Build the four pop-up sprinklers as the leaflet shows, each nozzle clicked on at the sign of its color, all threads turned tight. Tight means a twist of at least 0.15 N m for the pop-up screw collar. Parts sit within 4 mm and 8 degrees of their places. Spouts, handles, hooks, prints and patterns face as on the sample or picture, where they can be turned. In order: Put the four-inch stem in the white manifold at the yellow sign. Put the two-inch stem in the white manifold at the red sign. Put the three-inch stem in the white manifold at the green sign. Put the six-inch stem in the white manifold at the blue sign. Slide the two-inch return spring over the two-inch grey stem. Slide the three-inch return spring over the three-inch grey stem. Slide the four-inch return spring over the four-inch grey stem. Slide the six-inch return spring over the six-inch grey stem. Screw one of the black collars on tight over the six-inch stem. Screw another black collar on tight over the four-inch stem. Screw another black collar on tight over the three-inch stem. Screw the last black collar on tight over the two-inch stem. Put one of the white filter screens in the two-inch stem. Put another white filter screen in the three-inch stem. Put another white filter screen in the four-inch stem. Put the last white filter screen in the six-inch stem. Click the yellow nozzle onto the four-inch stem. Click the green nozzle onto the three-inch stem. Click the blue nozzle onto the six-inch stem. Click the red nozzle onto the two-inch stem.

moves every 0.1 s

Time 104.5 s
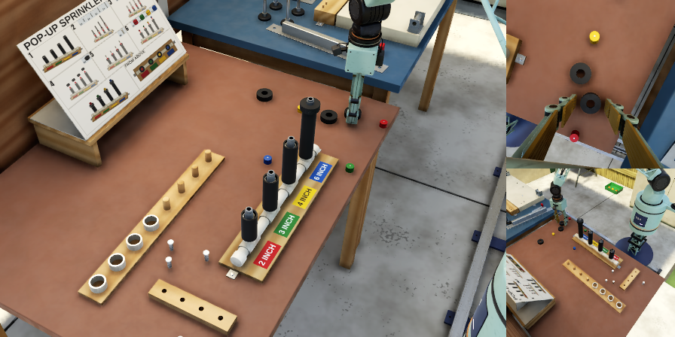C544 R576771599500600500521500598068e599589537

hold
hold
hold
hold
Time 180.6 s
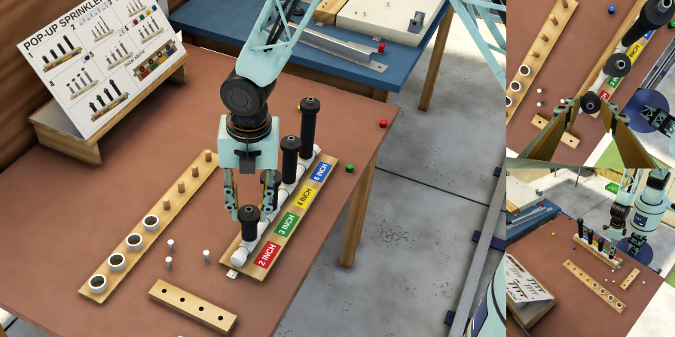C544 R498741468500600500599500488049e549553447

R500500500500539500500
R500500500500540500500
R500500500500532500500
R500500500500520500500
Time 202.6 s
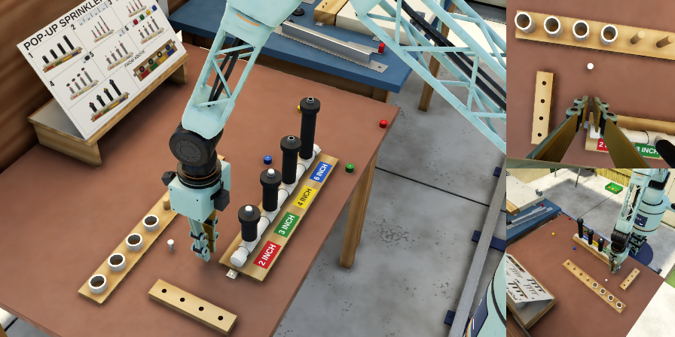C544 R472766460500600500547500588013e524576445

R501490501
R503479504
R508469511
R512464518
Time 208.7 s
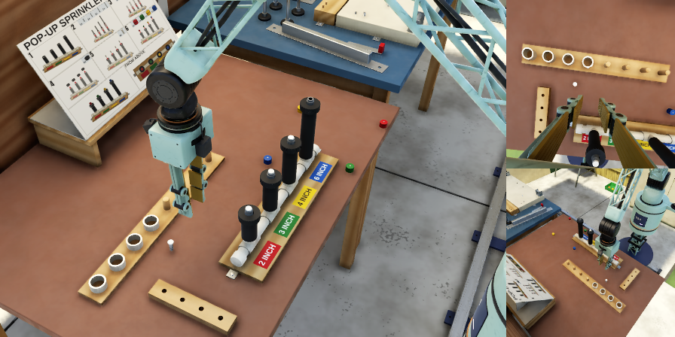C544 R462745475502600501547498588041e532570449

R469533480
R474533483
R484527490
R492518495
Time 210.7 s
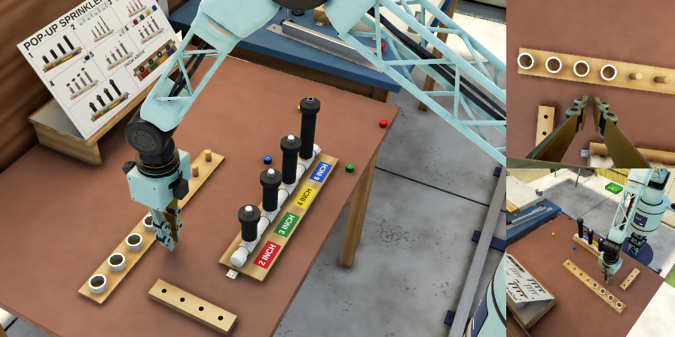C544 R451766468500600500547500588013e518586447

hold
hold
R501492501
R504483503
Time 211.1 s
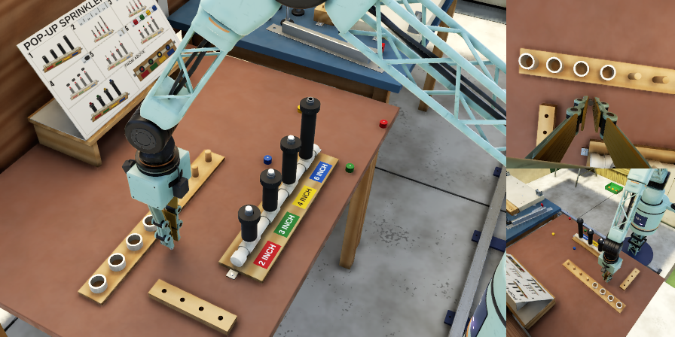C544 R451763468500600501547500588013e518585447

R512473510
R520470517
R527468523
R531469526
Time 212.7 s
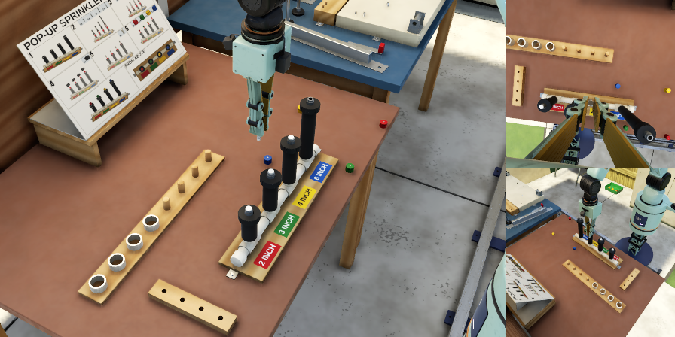C544 R505714514498600500547501589013e570545464

R534474529
R534473529
R534473529
R534474530
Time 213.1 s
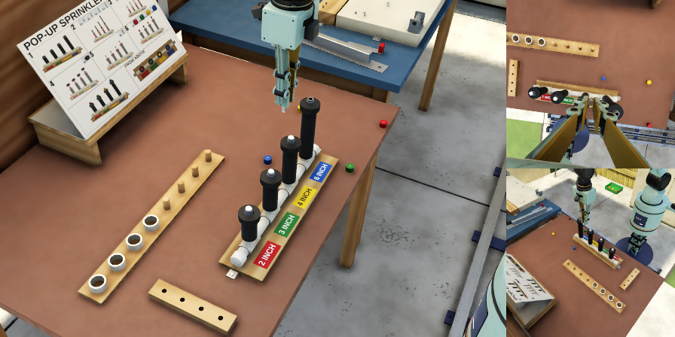C544 R520702526498600500547501588013e584539466

R534476529
R533479529
R528486524
R521494519
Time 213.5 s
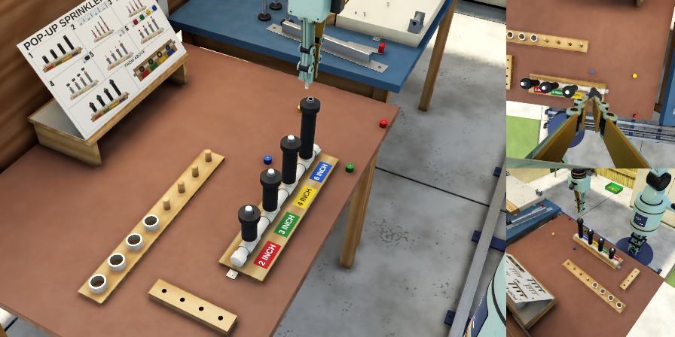C544 R533694538498600500547501588013e594536468

R511502510
R504507504
R500506501
hold
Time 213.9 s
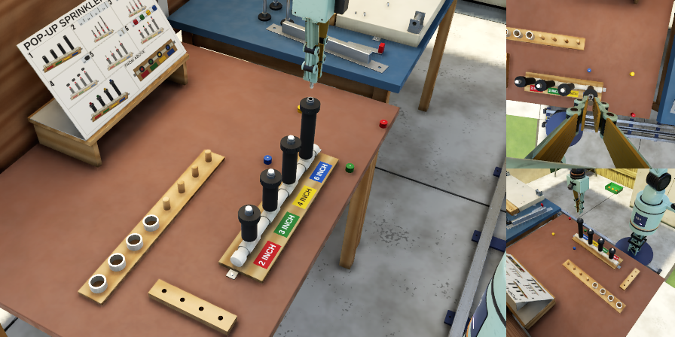C544 R535696540499600500547500588013e594536470

R500500500
hold
hold
hold
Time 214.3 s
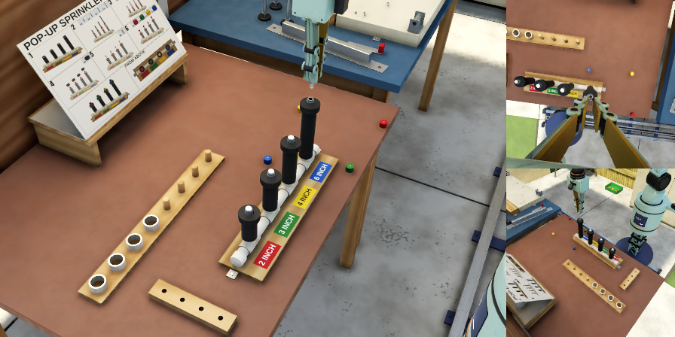C544 R535696540500600501547500588013e594536470

R500508500
R500517500
R500519501
R500515500
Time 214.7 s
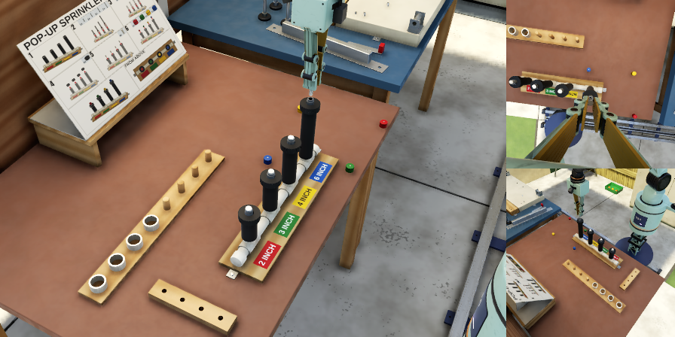C544 R535703540500600500547500588013e592538473

R500510500
R500508500
R500511500
R500514500
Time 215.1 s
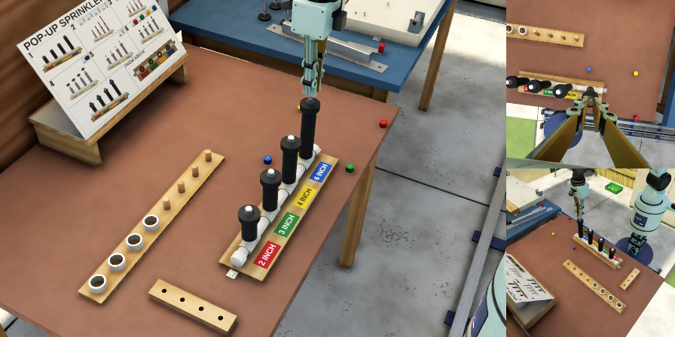C544 R535708540500600500547500588013e590540475

R499514500
R500511499500500500520
hold
R500502500
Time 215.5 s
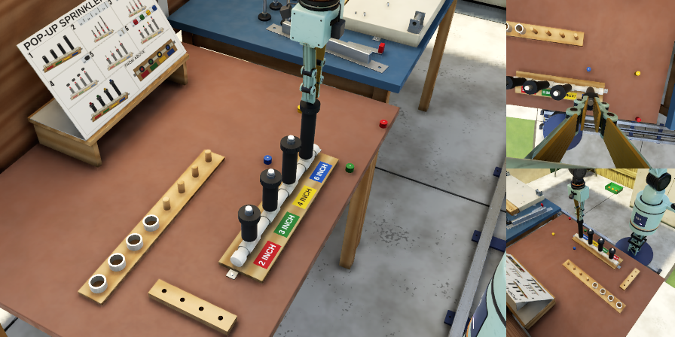C544 R535712540500600500547500588019e588542477

hold
hold
hold
hold
hold
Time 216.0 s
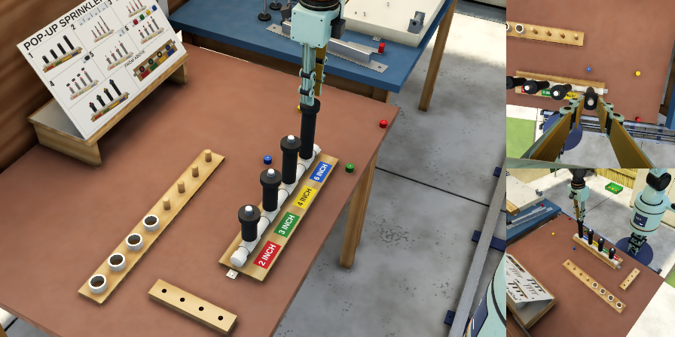C544 R535712540500600500547500588033e588542477

R500492501500500500516
R500484502
R501482509
R500488519
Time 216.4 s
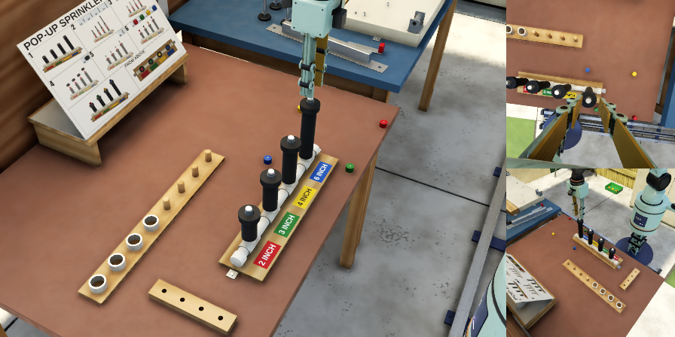C544 R535705542500600501547500589049e590540475

R499498533
R500507542
R500516546
R501523545
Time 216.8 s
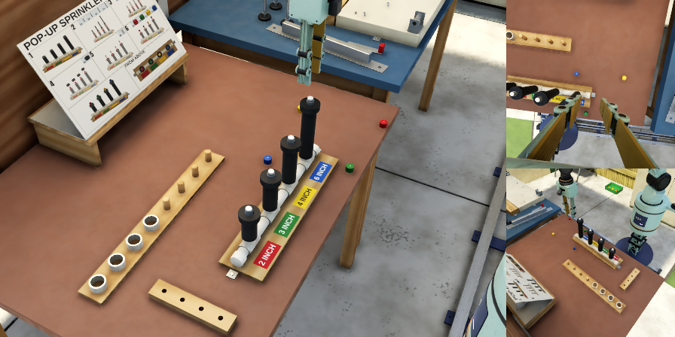C544 R535709560500600499547501588049e589547487

R501529543
R501533541
R501535538
R502537537
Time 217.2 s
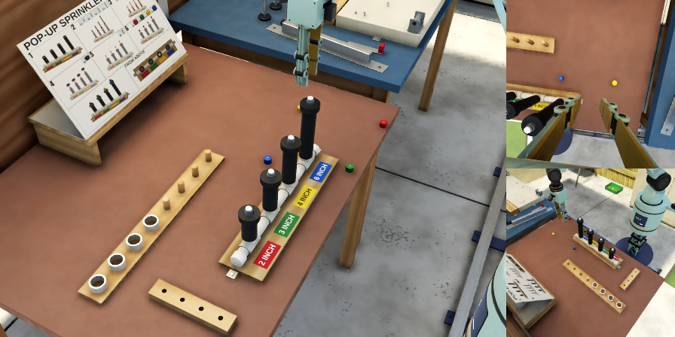C544 R535724578500600498547501588049e584560503

R502538536
R501538536
R502538535
R502540533
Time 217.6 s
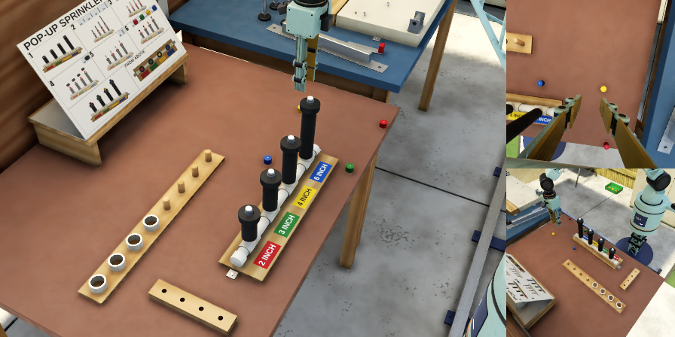C544 R536740593500600498547501588049e581575517

R501542530
R501544527
R501542520
R500538512
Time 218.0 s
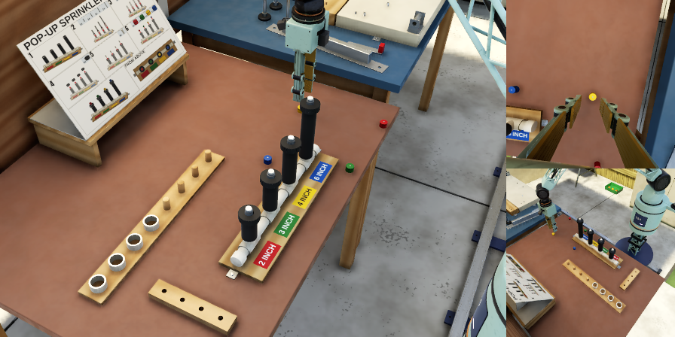C544 R536759604500600498547501588049e579592529

R500526505
R500515502
R500505500
hold
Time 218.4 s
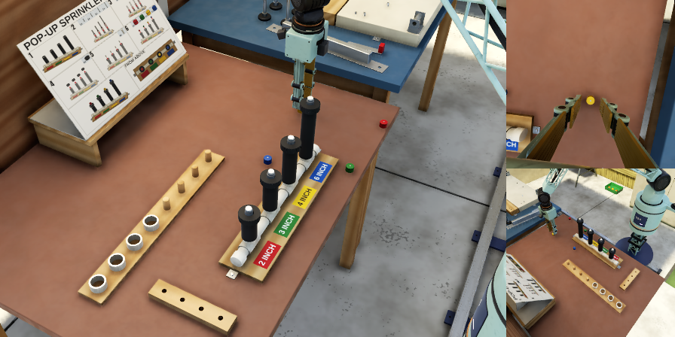C544 R536764605500600500547500588049e577597532

hold
hold
R500509500
R500516500
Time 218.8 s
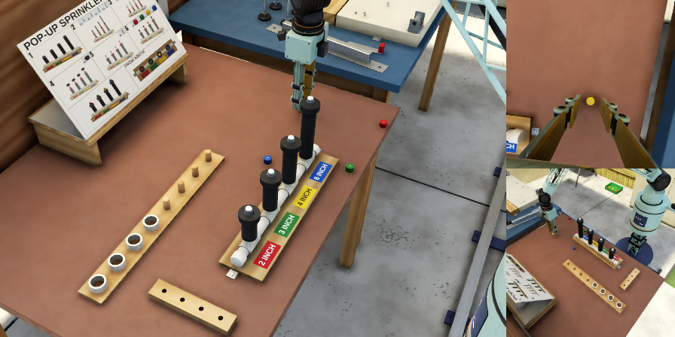C544 R536767605500600500547500588049e577597532

R500518500
R500513500
R499506500
R499502500
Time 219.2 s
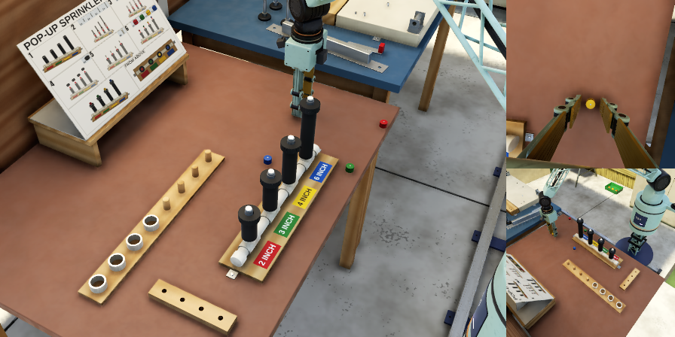C544 R536771605500600500547500588049e576601534

hold
R500500500500500500463
hold
hold
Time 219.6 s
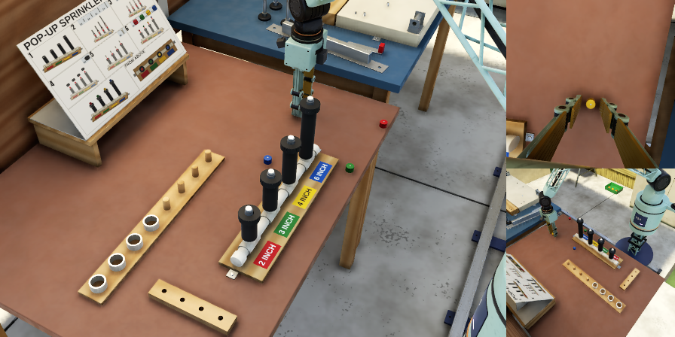C544 R536771605500600500547500588042e576601534

hold
hold
hold
hold
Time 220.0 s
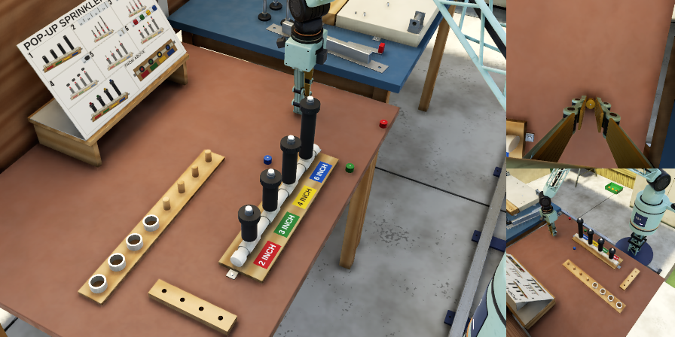C544 R536771605500600500547500588022e576601534

hold
hold
hold
hold
hold
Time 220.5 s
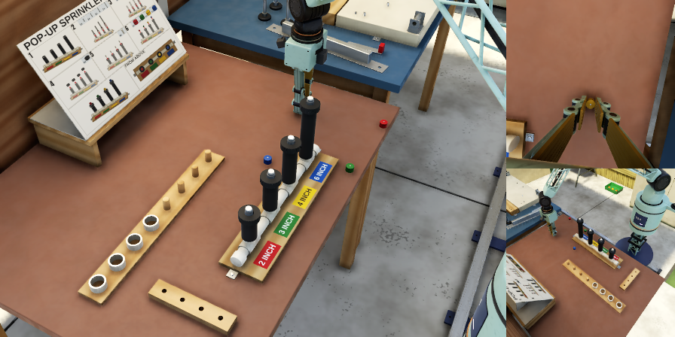C544 R536771605500600500547500588021e576601534

R500491498
R499480495
R495469484
R491466474
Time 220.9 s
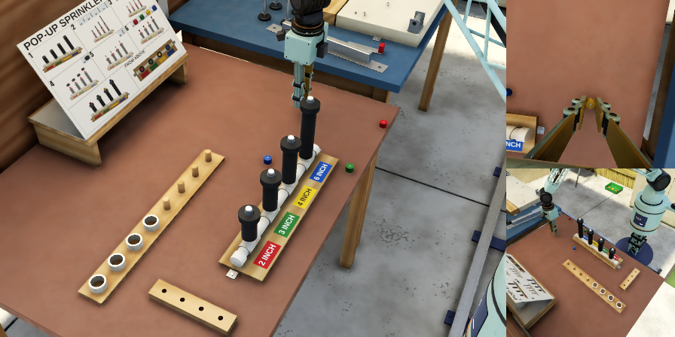C544 R535762600499600501547499588021e577594530

R487464466
R486465463
R485467461
R484468461
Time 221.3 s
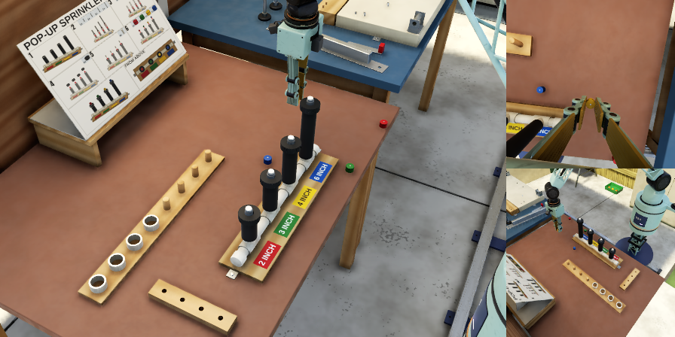C544 R529746583499600502547498588021e575578516

R483469460
R483470459
R483471458
R483472458
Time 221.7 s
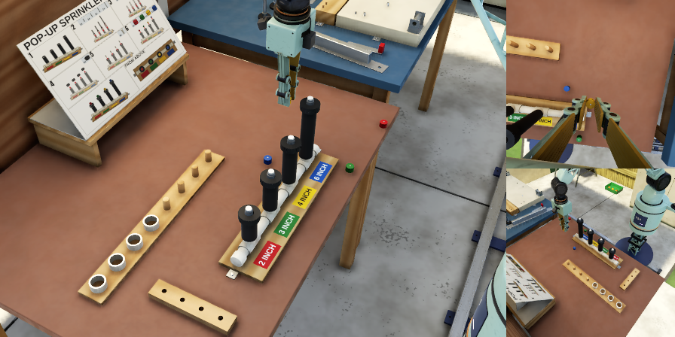C544 R521733565499600502547498588021e573565501

R485473457
R487474455
R491475453
R496477452
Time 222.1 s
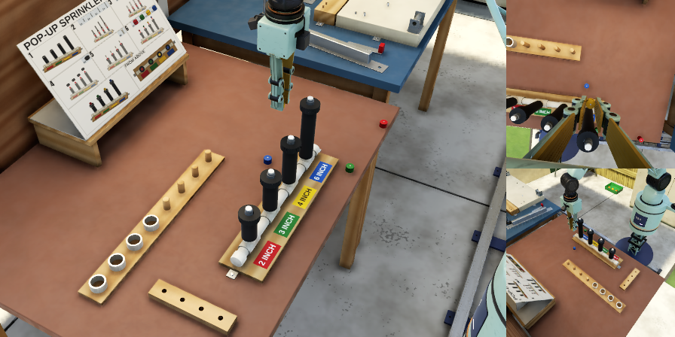C544 R516722545500600502547498588021e574554486

R502481451
R506484450
R509488451
R512494455
